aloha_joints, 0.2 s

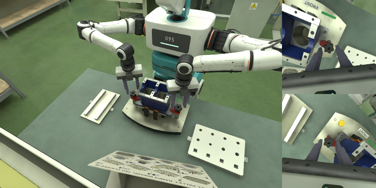R joints 103 36 -96 119 -80 87 -133, 365 -113 157, 0 0 -100, -58 81 0, 48. L joints 120 41 -113 127 -74 76 114, 342 150 157, 0 0 -100, -58 82 0, 48. Torso joints 347. Base. Camera 818 276 796, -53 -39 -75, -51 85 -8
[2.087, 0.723, -1.969, 2.213, -1.286, 1.318, 1.991, 0.38, 1.800, 0.634, -1.668, 2.084, -1.392, 1.511, -2.325, 0.38, 0.347, 0.000, 0.000, 0.000]

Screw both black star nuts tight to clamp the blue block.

[2.057, 0.716, -1.990, 2.222, -1.328, 1.291, 2.008, 0.38, 1.781, 0.633, -1.699, 2.092, -1.426, 1.481, -2.319, 0.38, 0.348, 0.000, 0.000, 0.000]
